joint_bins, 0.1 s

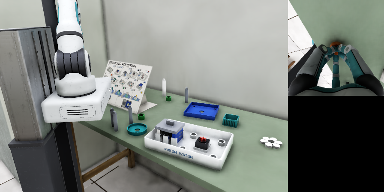R joints -101 27 132 8 21 119, -26 368 35, -5 -1 -100, 90 -43 -4, 9, tips 0 -10 146, 11 -3 146, 8 11 146, -9 11 146, -11 -4 146. Torso joints 689. Base. Camera 310 -798 506, 1 94 -34, 100 -2 -4

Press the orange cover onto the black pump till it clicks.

129 123 129 127 132 129 10 128 128 128 128 128 128 128 128 128 128 128 128 128 128 128 128 128 128 128
